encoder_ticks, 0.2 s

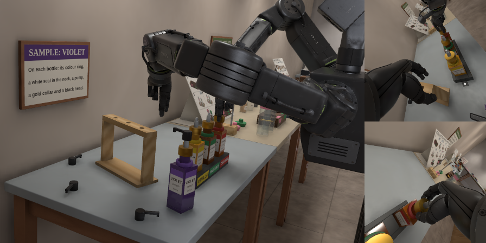R joints 142 3 -135 115 115 -76 150, 427 -92 972, 0 0 -100, 35 -94 0, 30, tips 12 18 104, 20 60 105, 5 62 105, -8 34 49, -18 34 44. L joints 123 62 -112 107 122 -59 -27, 485 206 1032, 0 0 -100, -43 90 0, 46, tips 13 -10 105, 20 -69 106, 5 -69 106, -8 -34 56, -18 -33 50. Torso joints 646. Base. Camera 14 1080 1249, 41 -88 -24, -89 -44 9
3664,2085,511,3351,3353,1179,3752,30,12,18,104,20,60,105,5,62,105,-8,34,49,-18,34,44,3442,2757,777,3260,3432,1373,1745,46,13,-10,105,20,-69,106,5,-69,106,-8,-34,56,-18,-33,50,646,0,0,2048

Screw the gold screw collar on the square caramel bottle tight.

3682,2089,507,3380,3320,1213,3717,32,12,17,104,20,62,105,5,62,105,-8,34,50,-17,34,46,3443,2757,777,3261,3431,1373,1746,46,13,-9,105,20,-69,106,5,-69,106,-8,-34,56,-18,-33,50,646,0,0,2048
